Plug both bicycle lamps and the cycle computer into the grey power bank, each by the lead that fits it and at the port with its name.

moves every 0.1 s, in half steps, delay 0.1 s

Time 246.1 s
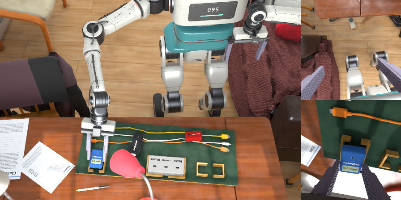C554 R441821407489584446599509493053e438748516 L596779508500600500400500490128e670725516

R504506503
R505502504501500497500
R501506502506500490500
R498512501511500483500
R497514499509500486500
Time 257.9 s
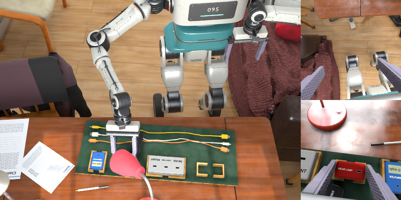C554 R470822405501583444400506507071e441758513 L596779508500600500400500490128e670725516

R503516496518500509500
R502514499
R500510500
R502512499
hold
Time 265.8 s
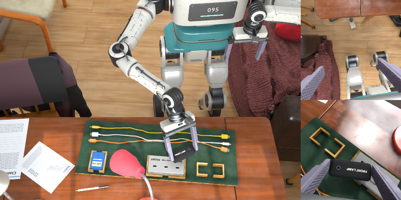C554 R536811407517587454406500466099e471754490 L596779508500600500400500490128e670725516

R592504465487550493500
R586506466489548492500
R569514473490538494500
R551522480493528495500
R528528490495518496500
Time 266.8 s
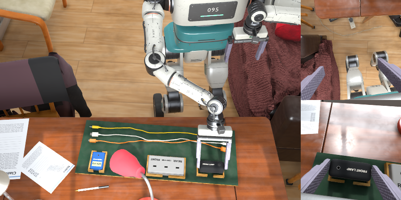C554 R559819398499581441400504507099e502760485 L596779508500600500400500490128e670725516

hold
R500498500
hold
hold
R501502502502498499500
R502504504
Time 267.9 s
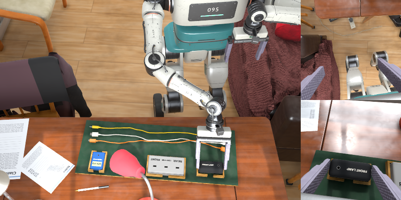C554 R559821399500582443400505507099e502760485 L596779508500600500400500490128e670725516

R500512496520500508500
R503514496516500505500
R502512499
R502512499
R502512499498500501500
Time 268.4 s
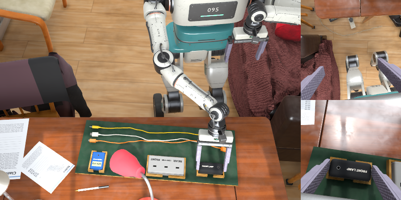C554 R559825398497588452400501507099e511759486 L596779508500600500400500490128e670725516

R502508499
hold
hold
R500502500500500500511
hold
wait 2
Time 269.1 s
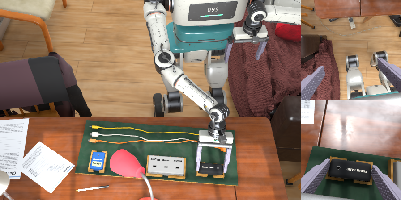C554 R559826398497587452400500507110e512759486 L596779508500600500400500490128e670725516

R498498501
R500490504
R500478509500500500494
R501462515
R502450521501502497464
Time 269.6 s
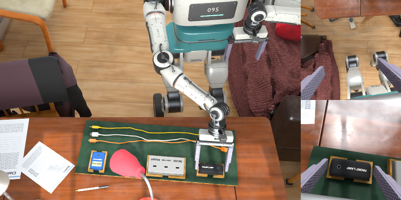C554 R559823399497587451400500507110e508758485 L596779508500600500400500490128e670725516

R504446525503508492500
R506448529503514485460
R508460528507524474469
R510474524508532464467
R512486523510538459500e463510503
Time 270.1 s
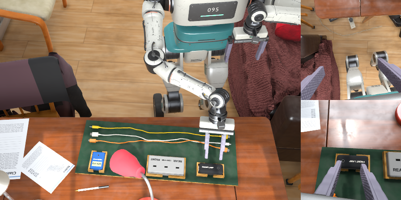C554 R561811406502589454402512518043e501755484 L596779508500600500401500490128e670725516

R514490522510542454500e462516504
R514492522513544452500e463520506
R513496520517544455500e469526510
R513498520520542456500
R513498520522542455500
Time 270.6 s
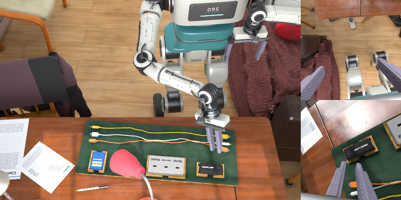C554 R565808412524588460434545560022e490762486 L596779508500600500401500490128e670725516

R514498522524542456500
R512500523525540457500
R514502522528540458500
R513504520531540461500
R514506522534538462500
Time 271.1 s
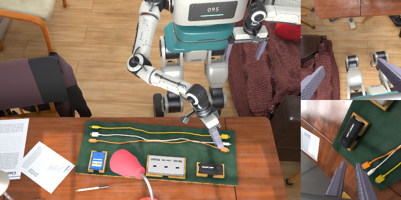C554 R568808418544584467478546586022e485769490 L596779508500600500400500490128e670725516

R512506523536538461500e483528516
R511508521537536463500
R512512519534532466500
R516520514529526474500
R520528508521520480500
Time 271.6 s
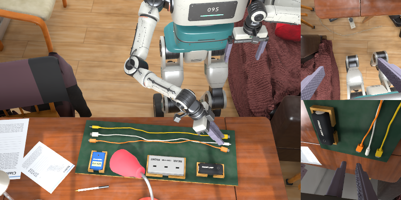C554 R571810424563574476524510596022e481780495 L596779508500600500401500490128e670725516

R522540502513512486500
R522546495
R523544492502502499500
R520540494
R513530495
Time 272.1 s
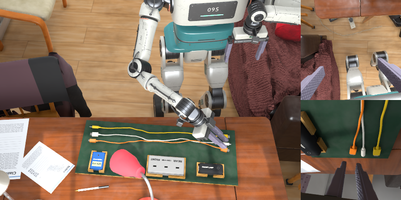C554 R577820424567571478532499595022e485784497 L596779508500600500400500490128e670725516

R508520498
R504508498
hold
hold
hold
R504504498
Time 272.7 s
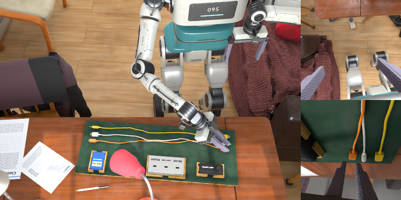C554 R579825423567571477533500594022e488785497 L596779508500600500400500490128e670725516

R508508498500498500500
R514512497
R518516495
R519518492
R517518493499500498500
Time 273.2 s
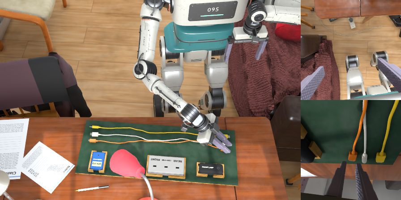C554 R582828422567571478532500595022e492786497 L596779508500600500401500490128e670725516

R513514495
R510510497500500500478
R505504497
R502502499
hold
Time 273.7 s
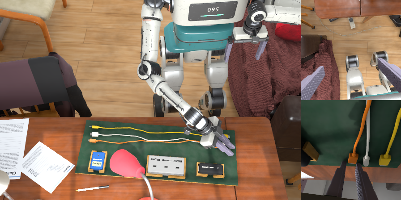C554 R585831421567571478532500595022e495786497 L596779508500600500401500490128e670725516

hold
hold
R499500498
R498500496
R498500492500500500512
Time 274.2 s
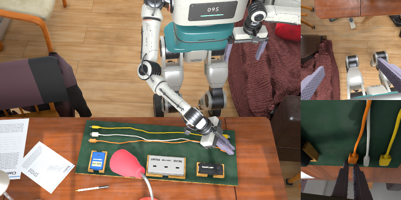C554 R585831421567571478532500595010e495786497 L596779508500600500400500490128e670725516

hold
R499500498
hold
hold
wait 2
R492498502
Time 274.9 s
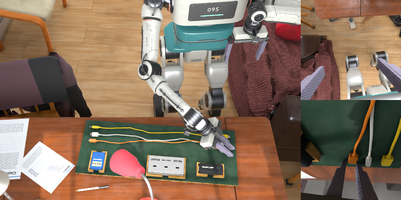C554 R585831420567571478532500595022e496785496 L596779508500600500400500490128e670725516

R485498506
R475500509
R469500510
R473500509
R481502508500500500477
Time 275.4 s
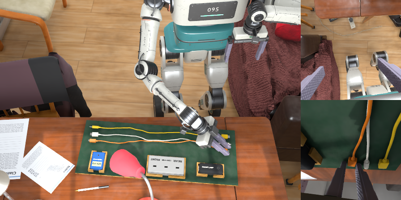C554 R579830422567571478532500595022e489787498 L596779508500600500400500490128e670725516

R490502503
hold
R500500500
hold
hold
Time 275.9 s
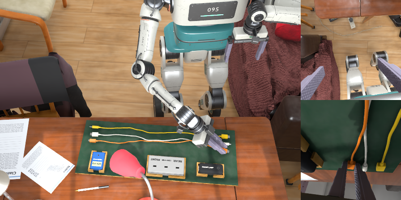C554 R577831423567571478532500595017e488788499 L596779508500600500401500490128e670725516

hold
hold
R496490502
R492478502e484490495
R484464504
R478452505499498503500
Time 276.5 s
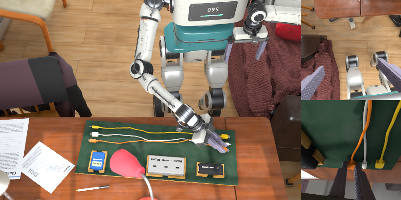C554 R576827423567571477532500595017e486787498 L596779508500600500400500490128e670725516

R471444504496490509500
R464446501490484516500
R461456494483476524500
R457468486478468532500
R454476481475464538500
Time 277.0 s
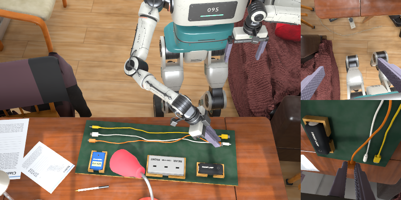C554 R567814423559578479517514598017e481779495 L596779508500600500400500490128e670725516

R451480480473462543500
R450480479473460543500
R451480476473460543500
R451480476471462544500
R452482478470462543500
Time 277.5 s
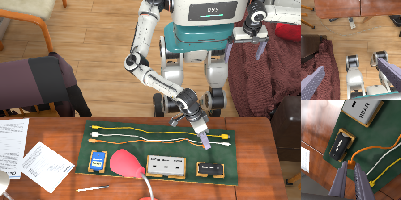C554 R552808416531591473466537586017e482764488 L596779508500600500400500490128e670725516

R451486476472460542500e488468495
R450490474473460543500e488468495
R453492475473460543500
R455496474472462542500
R454498472472462542500
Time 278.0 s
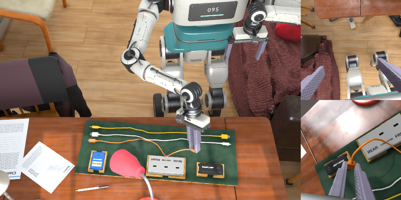C554 R539805409507589455423534555017e478758488 L596779508500600500400500490128e670725516

R457496473472460542500
R457496473472460542500
R457498475472462542500
R464506478477468534500
R473516483483476527500
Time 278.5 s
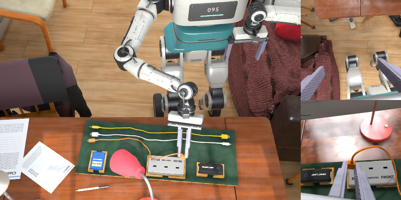C554 R528805402496576435403511519017e471757490 L596779508500600500400500490128e670725516

R483530489487484518500e484506508
R493540495492490511500
R496542497
R498540501
R500530500
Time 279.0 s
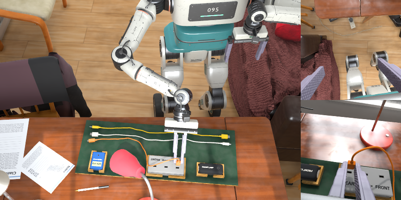C554 R525815400494570429400500508017e468761493 L596779508500600500401500490128e670725516

R500520500
hold
hold
hold
R500504500
R500508500500498500500
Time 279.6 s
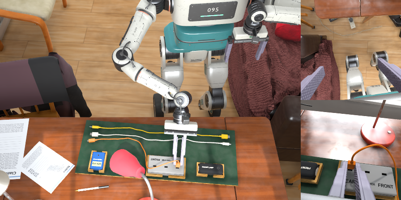C554 R525817400495570429400500508017e469762493 L596779508500600500400500490128e670725516

R500510500
R498508501
R500510500
R500512500
R501516502503500501500
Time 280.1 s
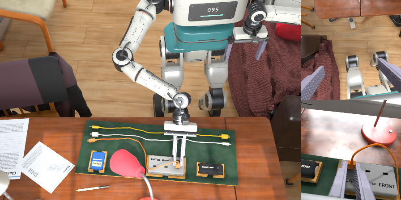C554 R525819400495570429400500507017e468763493 L596779508500600500400500490128e670725516

R499522503504500500500
R500528504506500499500
R501532506
R501538506509500500500
R500542509
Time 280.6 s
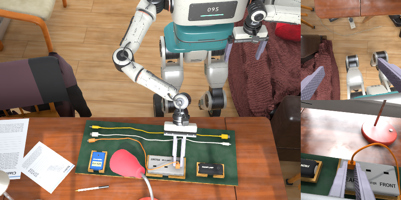C554 R525821400495570429400500507017e469765493 L596779508500600500400500490128e670725516

hold
R500536509
R501528506
R500518504506500499500
R499508503
